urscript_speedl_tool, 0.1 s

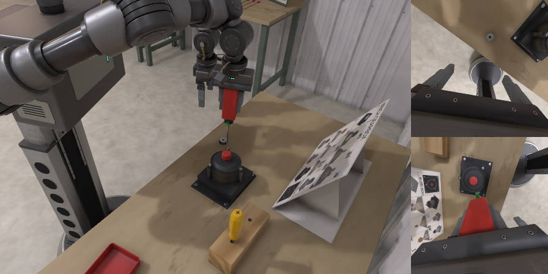R 82 502 733, -1 100 0, -97 -1 26, 42. L 12 584 925, 0 100 0, -26 0 -97, 110. Base. Camera 1616, 1 65 76, 100 -2 0

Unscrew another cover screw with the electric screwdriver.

speedl(in_tool([0.000, 0.000, 0.065, 0.00, 0.00, 0.00]), a=5) # right
rq_move(181) # right
speedl(in_tool([0.000, 0.000, 0.000, 0.00, 0.00, 0.00]), a=5) # left
rq_move(1) # left
set_base([0.000, 0.000, 0.00])
